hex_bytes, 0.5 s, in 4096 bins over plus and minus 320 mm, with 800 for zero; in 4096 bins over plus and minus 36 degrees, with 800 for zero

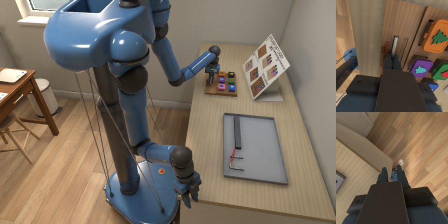R 77 880 464, 18 96 -22, -76 0 -65, 28. L 284 970 1399, 0 100 0, 99 0 -17, 7. Base. Camera 1840, -1 67 74, 100 1 0

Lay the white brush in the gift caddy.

800800800800800800B478028008188057FB800C4E800800800
